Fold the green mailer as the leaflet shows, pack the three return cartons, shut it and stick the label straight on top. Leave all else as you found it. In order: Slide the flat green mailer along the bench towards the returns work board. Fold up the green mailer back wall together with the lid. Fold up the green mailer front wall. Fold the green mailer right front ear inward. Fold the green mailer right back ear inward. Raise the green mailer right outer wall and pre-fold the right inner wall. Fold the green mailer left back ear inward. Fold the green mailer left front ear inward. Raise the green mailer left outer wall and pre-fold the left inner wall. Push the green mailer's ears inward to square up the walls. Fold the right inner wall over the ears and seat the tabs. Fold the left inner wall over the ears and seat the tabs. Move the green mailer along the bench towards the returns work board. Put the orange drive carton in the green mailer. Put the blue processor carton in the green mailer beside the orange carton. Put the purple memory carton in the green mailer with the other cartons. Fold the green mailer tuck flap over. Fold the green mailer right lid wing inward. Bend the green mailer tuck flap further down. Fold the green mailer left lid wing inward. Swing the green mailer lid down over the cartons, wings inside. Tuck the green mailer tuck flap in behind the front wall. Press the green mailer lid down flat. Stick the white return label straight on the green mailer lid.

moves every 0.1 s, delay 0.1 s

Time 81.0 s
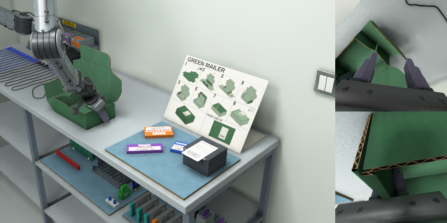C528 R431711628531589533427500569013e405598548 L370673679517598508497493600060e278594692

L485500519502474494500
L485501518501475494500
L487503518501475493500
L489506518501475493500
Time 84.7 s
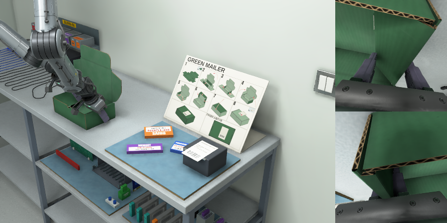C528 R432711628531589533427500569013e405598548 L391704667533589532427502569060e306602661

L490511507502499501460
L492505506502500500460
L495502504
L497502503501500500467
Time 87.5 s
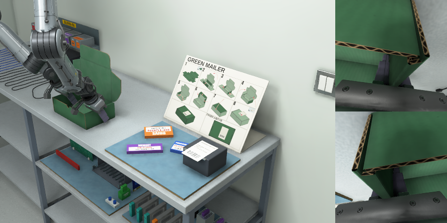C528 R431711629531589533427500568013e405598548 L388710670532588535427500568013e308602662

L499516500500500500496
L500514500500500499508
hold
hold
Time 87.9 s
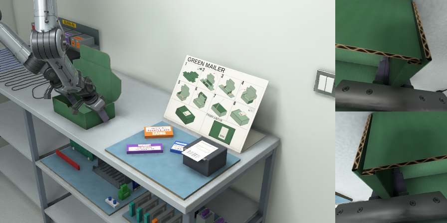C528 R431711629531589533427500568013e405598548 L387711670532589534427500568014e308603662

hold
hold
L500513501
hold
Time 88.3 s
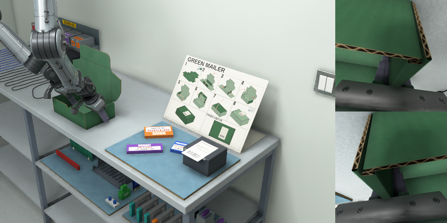C528 R431711629531589533427500568013e405598548 L387711670531589533427500568014e308603662

hold
hold
R501503499 L500506501502500498504
R500500500 L500500501
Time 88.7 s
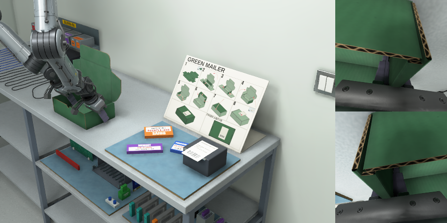C528 R431711629531589533427500568013e405598548 L387711670531589533427500568014e308603662

R500493500e503497496 L500492501
R500486500 L501486501
R501484499 L501484500
R500486500 L501485501
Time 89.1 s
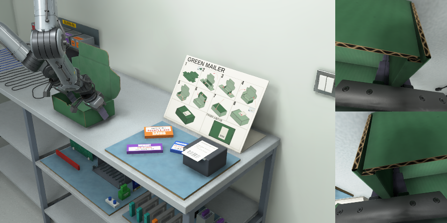C528 R431706629532588534427500569013e406596545 L387706670532588534427501569013e305602662

R500493500 L500492501
hold
hold
L500500500
B499499500
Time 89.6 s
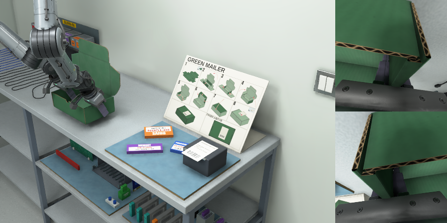C528 R431704629532588535427500569013e406595544 L387704670532588534427500569013e303601662

B496495504
B490487510
B483477518
B476468524
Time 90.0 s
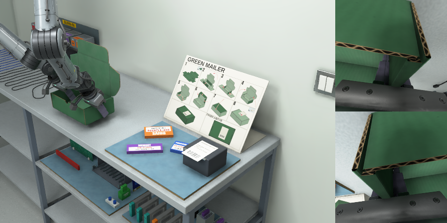C528 R431704625531588536425500566013e409595539 L386704665531588535425500566013e303601653

R500500497 B471461530
B467456534
B464451538
B462449539
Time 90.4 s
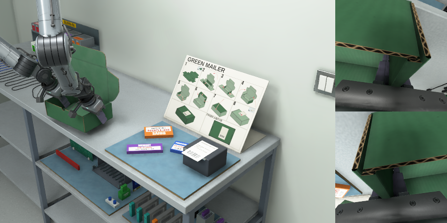C528 R432704609527588538419500558013e419595521 L383704644528588538419500558013e301601624

B462449539
B464450538
B467454536
B470459532
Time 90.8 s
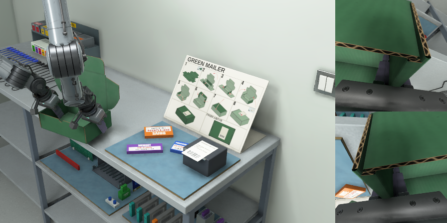C528 R435704590523588541412500548013e433595502 L383704619523588541412501548013e304601590

B474466526
L500500502501499500500 B480474520
B487483514
L500499503 B494492507
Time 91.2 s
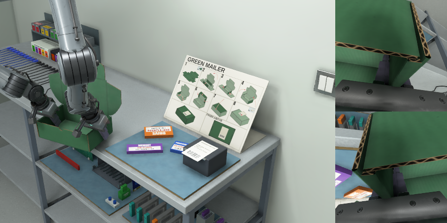C528 R438704580520588543409500542013e441595492 L384704605520588542409500542013e307601571

hold
hold
hold
hold
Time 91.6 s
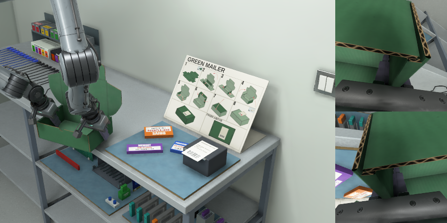C528 R438704580520588543409500542013e441595492 L384704605520588542409500542013e307601571

R500500507499503500500 L503500511501502500500
R500500515499506500500 L505500524501505500500
R500500523500508500500 L507499535501507499500
R501500524499509500500 L509500536500507499500
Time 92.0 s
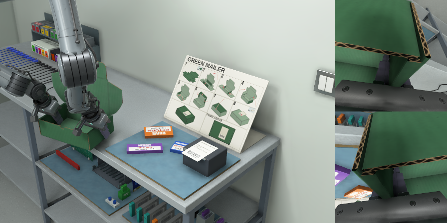C528 R438704586523588541412500548013e438598495 L386704615523588541413500548013e306603576

R501501526499510501500 L510501537500508500500
R500501528500511501500 L510501537501508499500
R499502526500511500500 L510502535501508499500
R499503524499511500500 L510502532500508499500
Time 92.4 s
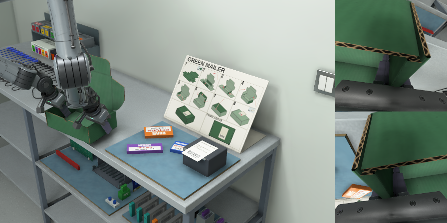C528 R439705596528588538419500559013e433603504 L390705631527588538419500559013e306606587

R500504523499511500500 L510503529500507499500
R499505521499510500500 L510503526500507499500
R499507515499508500500 L509505522500506499500
R500509509 L508508518500505499500
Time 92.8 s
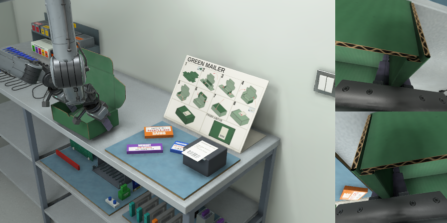C528 R439707604531588535426499568013e428606513 L394706645531588535426499567013e308608596

R500510504499503500500 L505511510500503499500
R500509501500501500527 L502511503499501499527
R500506499 L500507500
L500503499500500500500
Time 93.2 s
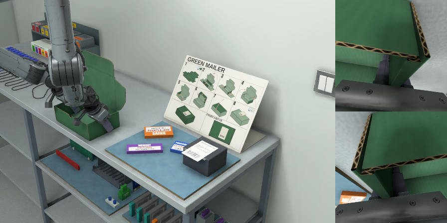C528 R439710606532588534428500570013e426607517 L396710647533588533428501570013e311608599

hold
hold
hold
hold
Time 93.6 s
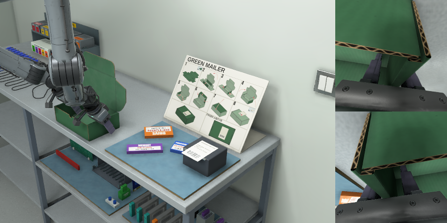C528 R439710606532588534428499570040e426607517 L396710647533589533428500570040e311608600

hold
R500488499 L497489497
R501474499 L494476495
R500463499e512494481 L491468493
R502456499500500500540 L488465495
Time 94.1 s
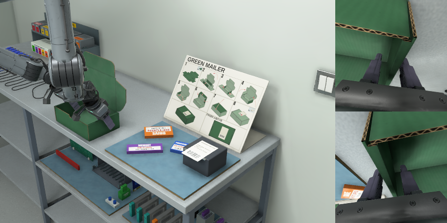C528 R439700605532588534428499570040e428606511 L393701645533589533428500570040e304607597

R507456492500502502540 L481465498e467491495
R513462483499505504540 L473467501501500499500e462489497
R521479473498509507540 L468472505504500497500
R528495466497512509540 L465478509507500494500
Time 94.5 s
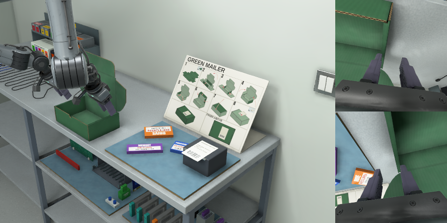C528 R444685598529591530434496575040e432601499 L383687646535587535428500570040e288602595

R532503464497513510540 L463485512509500492500
R533505468497514510540 L462489513510500491500
R533506477496514509540 L468491511509500492500
R534507487496514509540 L476492509507500494500
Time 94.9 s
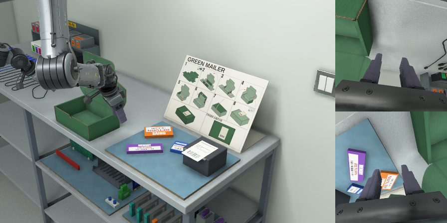C528 R458687584520596521452491587059e424599493 L367681651545577546428500570040e272593594

R536508498495514509535 L487495506504500496500
R536508506495514508500
R537508517495514508500
R537509523494514508500
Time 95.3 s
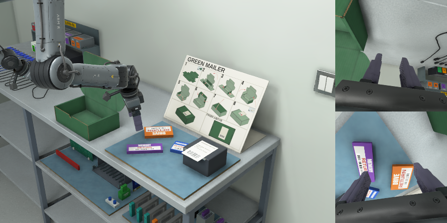C528 R474691586510599511473492596094e420606510 L364680653548573548429501570040e269591595

R535508528494513507500
R533508527494513506500
R528506522495511505500
R521504517497508503500
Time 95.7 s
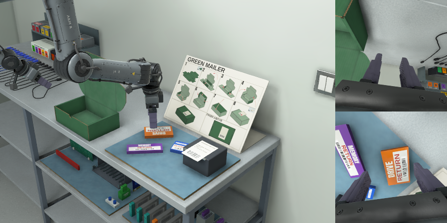C528 R489694597501600502493498600094e431608533 L364680653548573548428500570040e269591594

R511503508498504501500
hold
hold
hold
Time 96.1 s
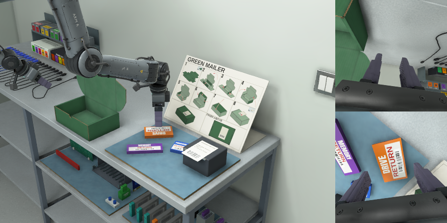C528 R491695599500600500496500600094e435608537 L364680653548573548428500570040e269591594

hold
hold
R500500501
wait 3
R500512500500498500500
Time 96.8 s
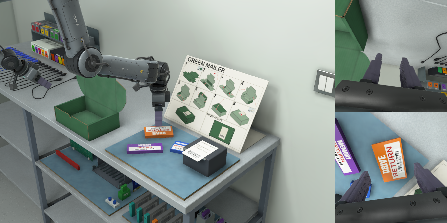C528 R491695599500600500496500600094e435608537 L364680653548573548429500570040e269591594

R500523501500497500500
R500526501500497500500
R500525500500497500500
R500522499
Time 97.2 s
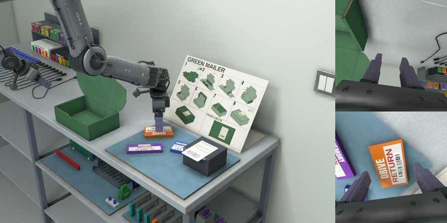C528 R491704599500600500492500600094e440606541 L364680653548573548428500570040e269591594

R500517499
R500509500
hold
R500500500
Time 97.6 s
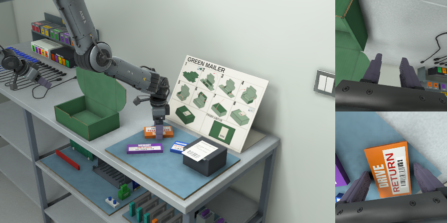C528 R492710599500600500491500600094e442606543 L364680653548573548428500570040e269591594

R500500500500500500497
R500500500500500500496
hold
R500500500500500500497
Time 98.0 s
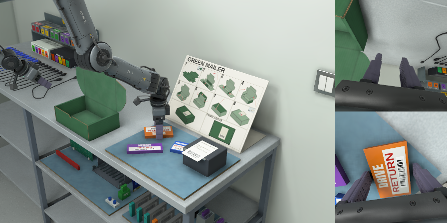C528 R492710599500600500491500600090e442606543 L364680653548573548428500570040e269591594

hold
R500500500500500500497
hold
R500500500500500500497
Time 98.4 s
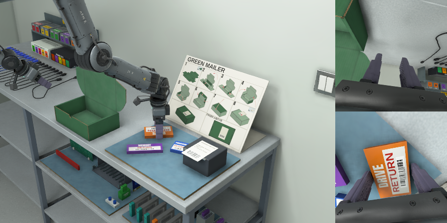C528 R492710599500600500491500600084e442606543 L364680653548573548429500570040e269591594

hold
R500500500500500500497
hold
R500500500500500500497
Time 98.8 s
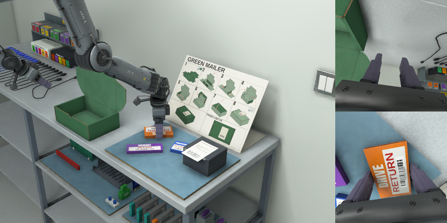C528 R492710599500600500491500600078e442606543 L364680653548573548429500570040e269591594

hold
R500500500500500500497
hold
hold
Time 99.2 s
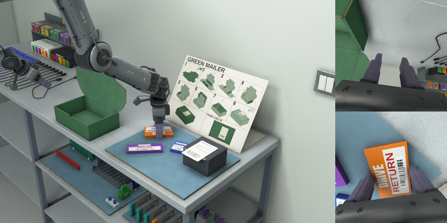C528 R492710599500600500491500600071e442606543 L364680653548573548429500570040e269591594

R500500500500500500497
hold
R500500500500500500496
R500500500500500500508
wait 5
R498489499
R496478497
R488471490500497500500
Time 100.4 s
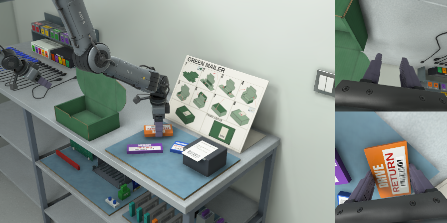C528 R491706599500600500491500600072e438607540 L364680653548573548429501570040e269591595

R479468483500495500500
R469474475500493500500e470504462
R464482471500492500500
R461486470500491501500
